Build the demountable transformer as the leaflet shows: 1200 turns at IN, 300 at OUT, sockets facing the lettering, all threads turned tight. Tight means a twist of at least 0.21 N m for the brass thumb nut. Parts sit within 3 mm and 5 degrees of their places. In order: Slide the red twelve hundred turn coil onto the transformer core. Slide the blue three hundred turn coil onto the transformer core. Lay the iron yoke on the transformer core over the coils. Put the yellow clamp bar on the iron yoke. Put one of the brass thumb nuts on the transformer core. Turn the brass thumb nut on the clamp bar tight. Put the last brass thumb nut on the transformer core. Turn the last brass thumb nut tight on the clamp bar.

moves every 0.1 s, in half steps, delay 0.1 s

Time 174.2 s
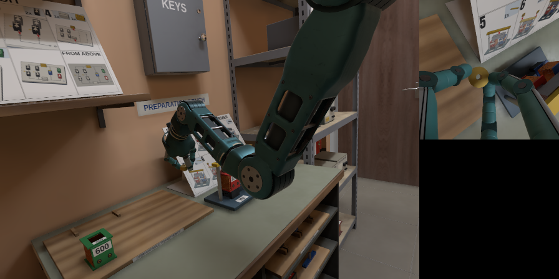C512 R475561445511583555598501480016t500464652i506503653m495503653e524545364

R500458500e500458500
R500456500e500458500
R500458500e500458500
R500460498e500458500
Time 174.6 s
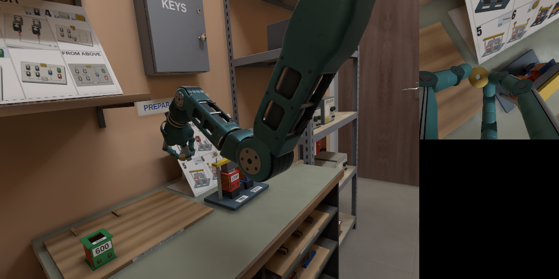C512 R475552445511583555598500480016t500464652i506503653m495503653e524536364

R500460498e500458498
R500458500e500456500
R500454500e500456500
R500454500e500456500
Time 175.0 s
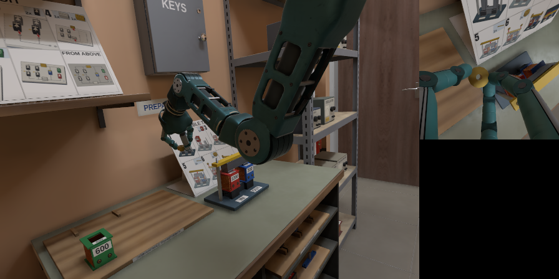C512 R475544445511583555598500480016t500464652i506503653m495503653e524527364

R500456500e500456500
R500462500e500458498
R500470500e502460496
R500480500e502472496
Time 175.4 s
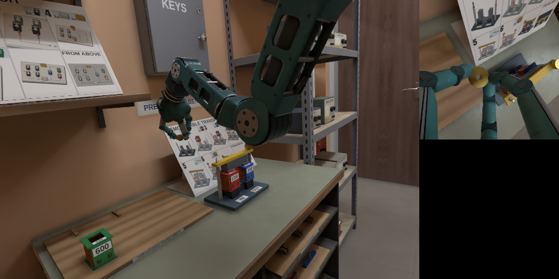C512 R475534445511583555598501480016t500464652i506503653m495503653e524517364

R500490500
hold
hold
hold
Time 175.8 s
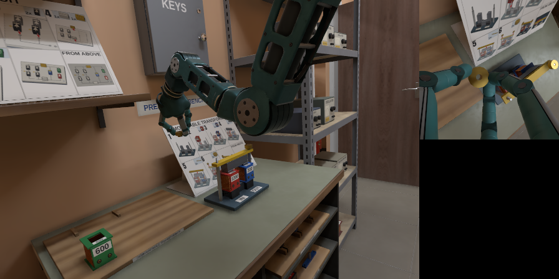C512 R475532445511583555598500480016t500464652i506503653m495503653e524514364

hold
B492500500
B477500500
R504496497 B461500500
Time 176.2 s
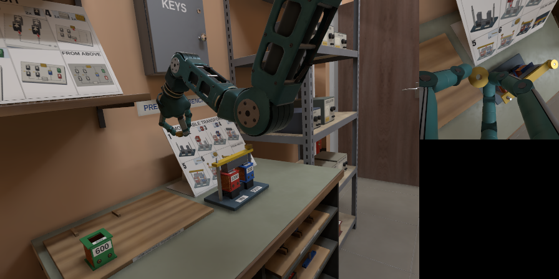C512 R476533444511583555598500480016t500464652i506503653m495503653e525514363

B453500500
B453500500
B462500500
B478500500
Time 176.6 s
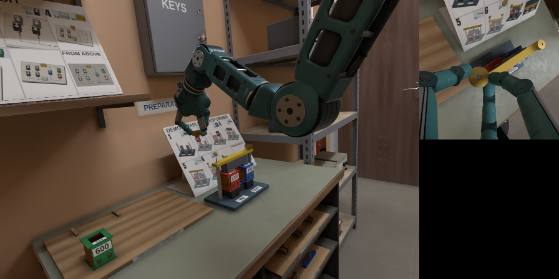C512 R493531431510583555598501480016t500464652i506503653m495503653e539514352

hold
hold
hold
hold
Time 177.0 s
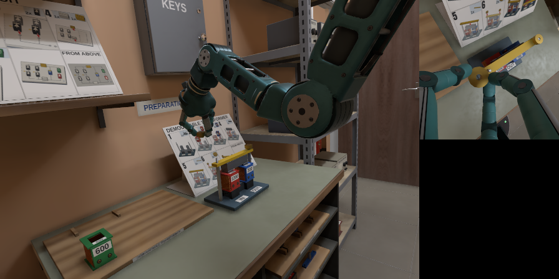C512 R493532430511583555598500480016t500464652i506503653m495503653e543514349

hold
hold
hold
hold
